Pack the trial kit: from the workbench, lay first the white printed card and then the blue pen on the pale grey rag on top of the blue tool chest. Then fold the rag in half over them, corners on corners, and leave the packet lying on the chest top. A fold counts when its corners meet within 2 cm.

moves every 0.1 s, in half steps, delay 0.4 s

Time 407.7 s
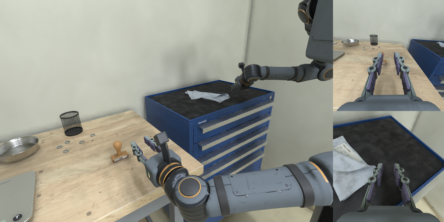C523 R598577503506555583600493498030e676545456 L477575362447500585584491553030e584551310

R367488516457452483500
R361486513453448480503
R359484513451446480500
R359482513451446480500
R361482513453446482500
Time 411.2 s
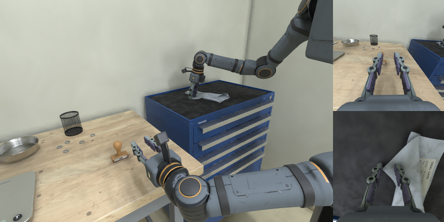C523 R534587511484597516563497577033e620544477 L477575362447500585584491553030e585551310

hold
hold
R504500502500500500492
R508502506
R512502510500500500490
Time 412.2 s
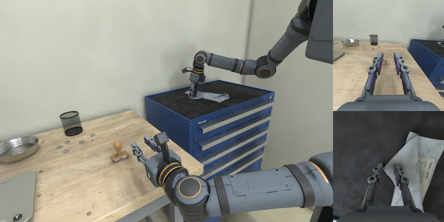C523 R535587512484597516563497577023e622543479 L477575362447500585584491553030e585551310

R508502506500500500495
hold
R504504502
hold
hold
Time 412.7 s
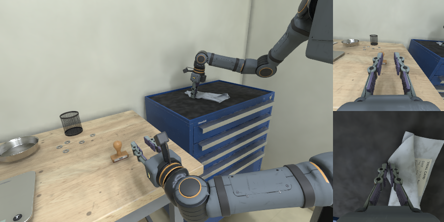C523 R537587513484597516563497577006e623543480 L477575362447500585584491553030e585551310

hold
hold
hold
hold
hold
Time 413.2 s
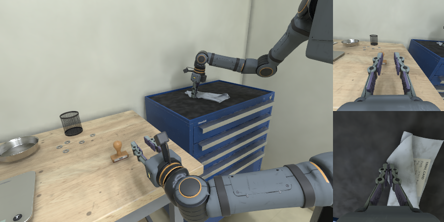C523 R537587514484597517563497577002e623543480 L477575362447500585584491553030e585551310

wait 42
R504504500
hold
hold
hold
R504486504500498500500
R506468514498494502500
R511448538498480502500
R516442563496464504500
R521450583498448502500
R525466591498438502500
R525494591500436500500
R523516585500438500500
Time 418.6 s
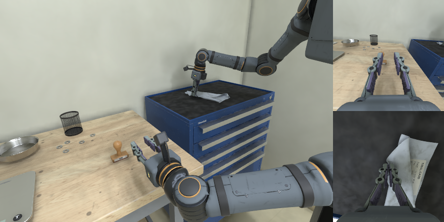C523 R538582518483597515558498581002e625538486 L476575362447500585584491553030e585551310

R518530567500450500500
R512530548502464500500
R507520524502480500500
R506510508
hold
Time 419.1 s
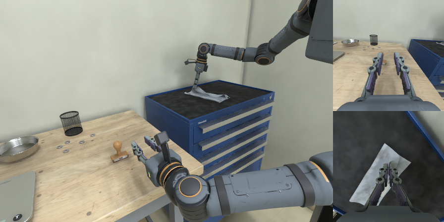C523 R542578535478597505522500598002e627529494 L477575363447500585584491553030e585551310

hold
hold
hold
hold
hold
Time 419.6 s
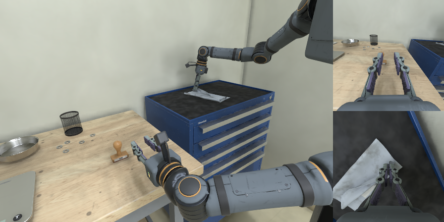C523 R544583542478597501505500600002e624528495 L477575363447500585584491553030e585551310

R500496496
hold
hold
hold
hold
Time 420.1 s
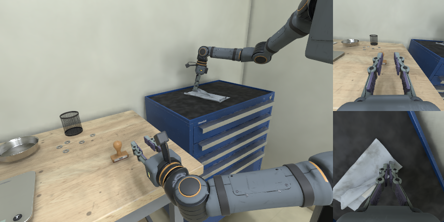C523 R544583542478597501505500600002e624528495 L476575363447500585584491553030e585551310

hold
hold
R506508504
R508516512500498502520
R508516512
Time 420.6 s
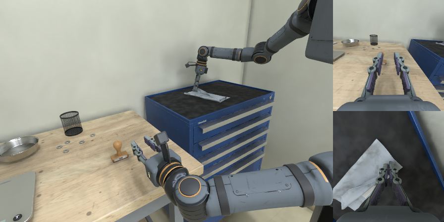C523 R544583542478597501505500600002e624528494 L477575363447500585584491553030e585551310

R504508506
hold
R502498498500500500500
hold
hold
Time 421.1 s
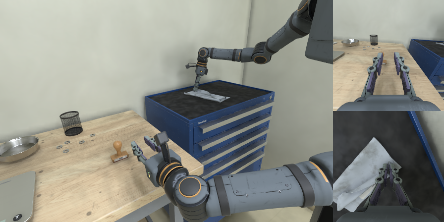C523 R544585543477597501504500600013e623528494 L477575363447500585584491553030e585551310

hold
R502498500
R504500510
R503500522
R503500534
R503498540
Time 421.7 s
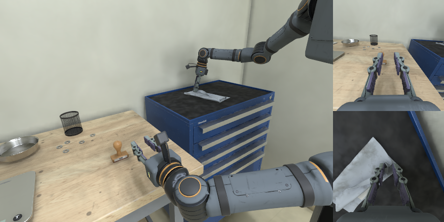C523 R544585544477597501504500600023e623528494 L477575363447500585584491553030e585551310

R503498544
R505494544502500500503
R503480540
R505464534502500500508
R503450524
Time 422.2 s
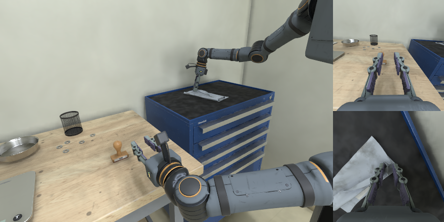C523 R545586549477597500504501600023e619526495 L477575363447500585584491553030e585551310

R504448514
R504462504
hold
hold
hold
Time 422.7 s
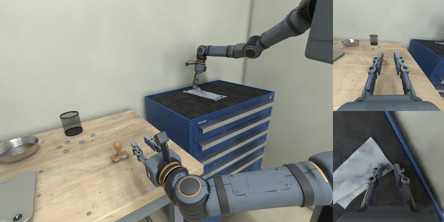C523 R545582558477597500504501600031e612520496 L476575363447500585584491553030e585551310

hold
R499486484500490500507
R497478468500476502520
R494474448498458504500
R494482432498444506534
R491490420496436508500
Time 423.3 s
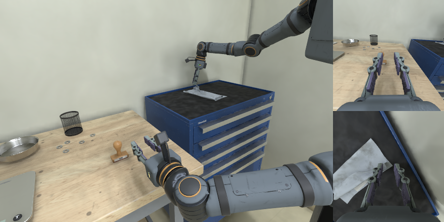C523 R545577559477597501504500600031e613519497 L476575363447500585584491553030e585551310

R491498414496430508530
R489506414496430508500
R491514420496434508505
R494534440496452506500
R499550464498472504500
